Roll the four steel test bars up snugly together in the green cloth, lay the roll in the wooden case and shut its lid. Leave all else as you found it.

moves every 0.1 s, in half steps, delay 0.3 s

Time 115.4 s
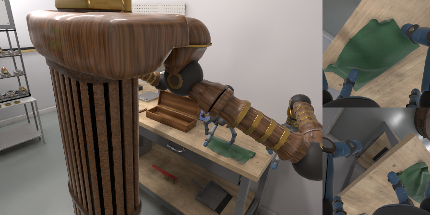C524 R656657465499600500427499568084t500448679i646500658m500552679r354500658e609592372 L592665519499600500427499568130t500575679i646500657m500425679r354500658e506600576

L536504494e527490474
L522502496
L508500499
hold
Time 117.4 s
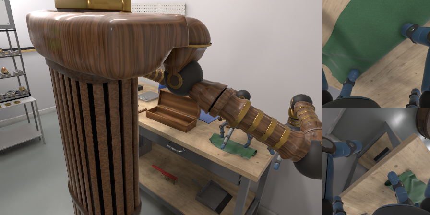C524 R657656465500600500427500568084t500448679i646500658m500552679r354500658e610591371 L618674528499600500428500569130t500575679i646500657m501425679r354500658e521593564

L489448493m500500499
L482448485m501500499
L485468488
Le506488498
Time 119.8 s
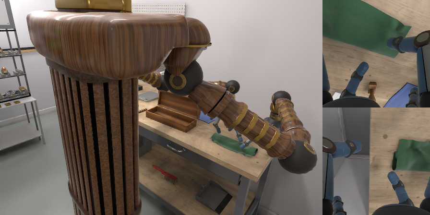C524 R647661488500600500492500600084t500448679i646500658m500552679r354500658e611603391 L605664541500600500410500457061t500542676i640500663m500462675r356500660e506602574

R481506536500532500500 L479498512500460500500i505500496e487512500
R481504536500532500500 L484498508501472502500i508500493
R481506536500532500500 L489498506501486502500i509500492
R483506536500530500500 L494500502500496500500i505500496
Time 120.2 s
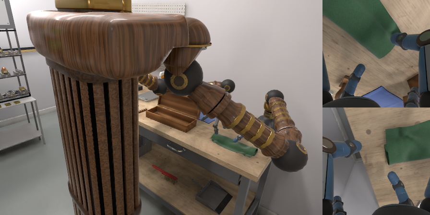C524 R644662496500600500518500598084t500448679i646500658m500552679r354500658e610608399 L600664544500600500434500425083t500552679i638500664m500449679r357500660e501608575

R485502531501526497500e506498528 Li504500496r496500496
R487502524501522497500e516482516 L497498499500500500500i502500498
R489500517500516500500e515480514
R491500512500510500500e507490514 Lr497500497
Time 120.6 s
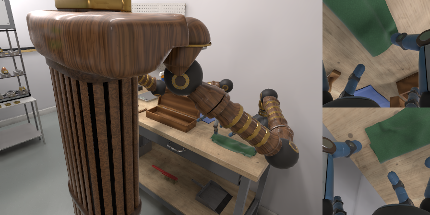C524 R640664505499600500542500591084t500448679i646500658m500552679r354500658e609611407 L598664545500600500445500416083t500552679i644500659m500449679r357500660e499609575

R494500506500506500500
Lr497500497
hold
Lr497500497
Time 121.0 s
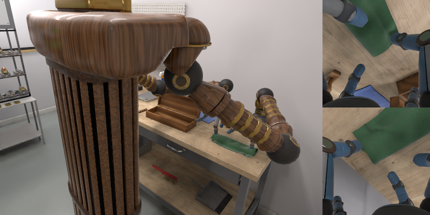C524 R639664509500600500554500584084t500448679i646500658m500552679r354500658e611608409 L598664545499600500445500416083t500552679i646500657m500449679r357500660e499609575

hold
R497510499 L496510499
R497530497 L496532499r497500497
R497544497 L496546499
R499542496 L496544499r497500497
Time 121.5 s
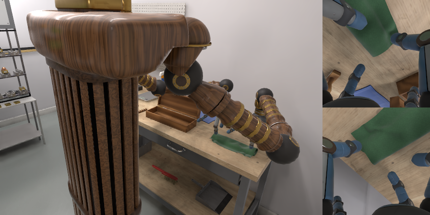C524 R639665509500600500554500584084t500448679i646500658m500552679r354500658e611608409 L598664545499600500445500416083t500552679i646500657m500449679r359500662e499609575

R499536496502498499500 L496536499r497500497
R497526499 L496526499r497500497
R497516499 L496516499r497500497
R497508499 L496510501e503498501
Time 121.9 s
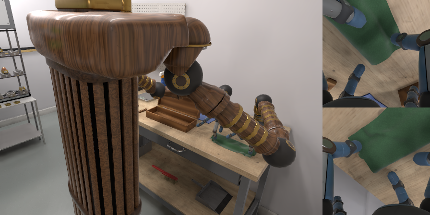C524 R639674508500600500554500584084t500448679i646500658m500552679r354500658e609612409 L598674545499600500445499416083t500552679i646500657m500449679r360500663e498613573

R498504501 Le503496503
R498504501 L498502501500498500500
Rt500499500 L498502501
Lr494500495
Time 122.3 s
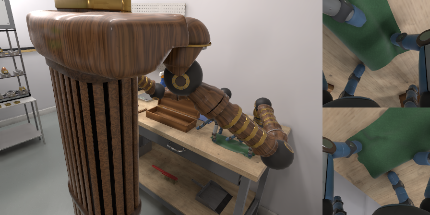C524 R639677508500600500554500584083t500449679i646500658m500552679r354500658e607614409 L598677545500600500445500416083t500552679i646500657m500449679r363500665e497614572

Lm500499500
Rt500503500m500497500 Lt500496500m500503500r491500492
Rt500504500m500496500 Lt500494500m500505500
hold
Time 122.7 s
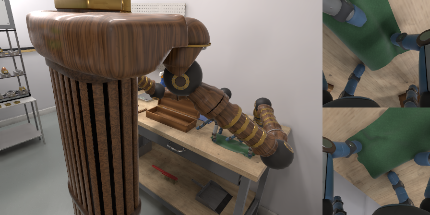C524 R639678508500600500554500584083t500449678i646500658m500552678r354500658e607614409 L598677545499600500446499416083t500552679i646500657m500449679r362500665e497614572

Rt500504501m500496501 Lt500495500m500505500
Rt500504501m500496501 Lt500495500m500504500
Rt500504500m500496500 Lt500495500m500504500r496500496
Rt500505500m500494500 Lt500495500m500504500
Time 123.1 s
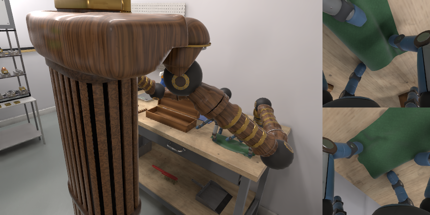C524 R639678508500600500554500584077t500452678i646500658m500549678r354500658e607614409 L598677545499600500446499416074t500546679i646500657m500453679r358500661e497614572

Rt500505500m500494500 Lt500495500m500504500
Rt500504500m500495500 Lt500495500m500504500
Rt500505500m500495500 Lt500495500m500504500
Rt500504500m500495500 Lt500495500m500504500
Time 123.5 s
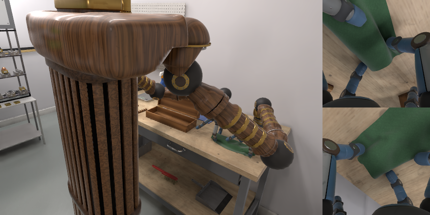C524 R639677508500600500554500584068t500457679i646500658m500544679r354500658e607614409 L598677545499600500446499416063t500540679i646500657m500457679r359500662e497614572

Rt500504500m500495500 Lt500496500m500504500
Rt500504500m500495500 Lt500496500m500504500
Rt500504501m500495500 Lt500496500m500504500
Rt500504501m500495500 Lt500496500m500504500
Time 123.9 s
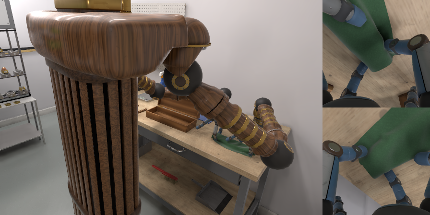C524 R639677508500600500554500584057t500463678i646500658m500539679r354500658e607614409 L598677545499600500446499416053t500534679i646500657m500461679r359500662e497614572

Rt500504501m500495500 Lt500496500m500504500
Rt500505500m500495500 Lt500496500m500504500
Rt500505500m500495500 Lt500496500m500504500
Rt500505500m500494500 Lt500496500m500504500
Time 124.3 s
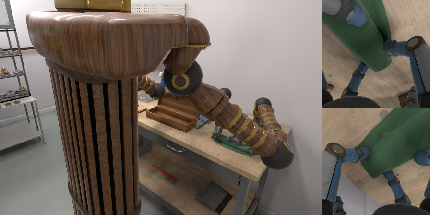C524 R639677508500600500554500584046t500468679i646500658m500534679r354500658e607614408 L598677545499600500446499416044t500529679i646500657m500466679r359500662e497614572

Rt500504500m500494500 Lt500496500m500504500
Rt500504500m500494499 Lt500496500m500504500
Rt500504500m500494499 Lt500496500m500504500
Rt500504501m500495500 Lt500496500m500505500
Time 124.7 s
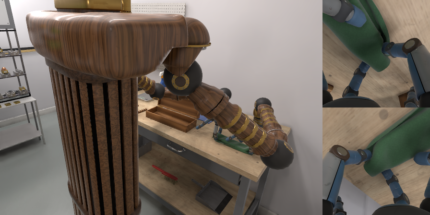C524 R639677508500600500554500584034t500474679i646500658m500528679r354500658e607614409 L598677545499600500446499416035t500525678i646500657m500470679r359500662e497614572

Rt500503501m500495500 Lt500496500m500505500
Rt500504501m500495500 Lt500496500m500505500
Rt500504500m500494500 Lt500496500m500505500
Rt500502500m500494500 Lt500496500m500505500
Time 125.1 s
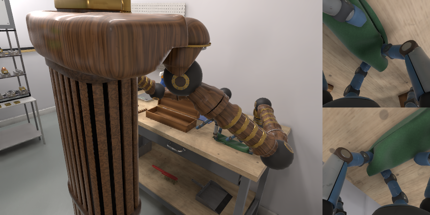C524 R639677508500600500554500584023t500480678i646500658m500522679r354500658e607614408 L598677545499600500446499416025t500520679i646500657m500475679r359500662e497614572

Rt500498500m500494499 Lt500495500m500505500
Rm500494499 Lt500500499m500506500
Rm500494499 Lt500501500m500506500
Rm500495500 Lm500506499
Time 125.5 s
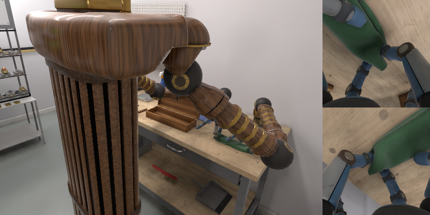C524 R639677508500600500554500584014t500483679i646500658m500517680r354500658e607614409 L598677545499600500446499416016t500516679i646500657m500480679r359500662e497614572

Rm500495500 Lm500506499
Rm500495500 Lm500506500
Rm500494501 Lm500506500
Rm500493501 Lm500506499
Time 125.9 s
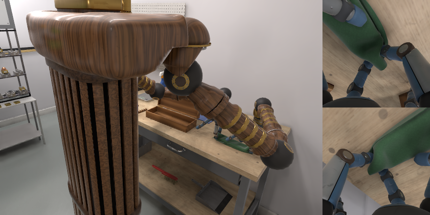C524 R639677508500600501554499584010t500482678i646500658m500512679r354500658e607614408 L598677545500600500446500416011t500516679i646500657m500486679r359500662e497614572

Rm500493500 Lm500508501
Rt500509496i498500502m500487490r501500501 Lm499508500
Rt500520489i494500505m500471477r505500504 Lt500497498m499508498
Rt500528481i493500506m500460463r507500506 Lt500485492i495500504m499521485r498500498
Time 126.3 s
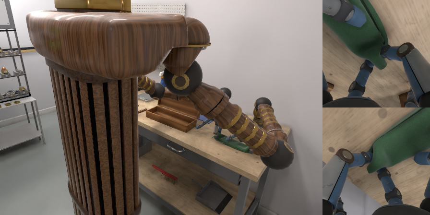C524 R639677509501600501554499584006t500481679i646500658m500506681r354500658e607614408 L598677545500600500446500416006t500517679i646500657m501491680r359500662e497614572

Rt500527481i492500506m500459464r508500506 Lt500475484i493500506m500535471r501500501
Rt500526482i492500506r508500506 Lt500470479i492500506m500542462r505500504
Ri492500506r508500506 Lt500471480i492500506r506500505
Ri492500505r508500505 Li492500506m500542463r507500505
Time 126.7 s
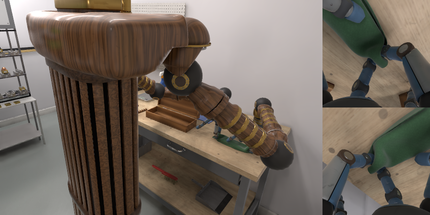C524 R639677508500600501554499584000t500485677i640500663m500504679r360500662e607614408 L598677545500600500446500416000t500516679i644500659m500496680r360500663e497614572

Ri492500505r508500505 Li492500505r506500504
Ri492500505r508500505 Li492500505
Ri492500505r508500505 Li492500505r500500499
Ri492500505r508500504 Li492500505r498500498
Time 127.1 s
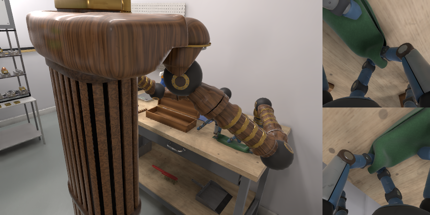C524 R639677508500600501554499584000t500485677i634500667m500504679r370500670e607614408 L598677545500600500446500416000t500514678i634500667m500495680r369500669e497614572

R496502499i492500505r505500502 L496502499i492500505
R494494502i492500505r503500501e507490508 L497496497i492501505
R494488502i492500505r504500502 L499488496i492501505
R494484502i492500505 L499484496i492501505
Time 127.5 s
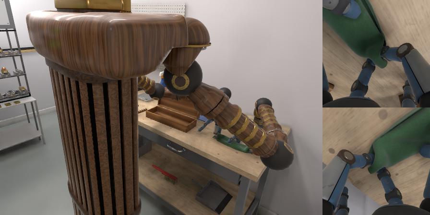C524 R639677508499600501554499584000t500485677i633500668m500504679r380500675e607614408 L598677545500600500446500416000t500514678i630499669m500495680r376500674e497614572

R492480503i492500505r503500501 L499482496i491501505r494500496
R492476503i492500504 L501478497
R492476503 L501476497
R494474502 L499474496i498500501
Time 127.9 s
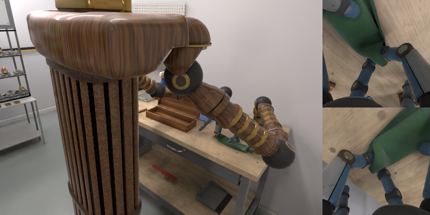C524 R638675509500600501554500584000t500485677i625500673m500504679r384500677e608613408 L598675544500600500446500416000t500514678i623500674m500495680r377500675e498613572

R495472504i497500501 L499472496i498500500
R494470502 L501472497
R494472502 L499472498i498500500
R496478501 L497476499
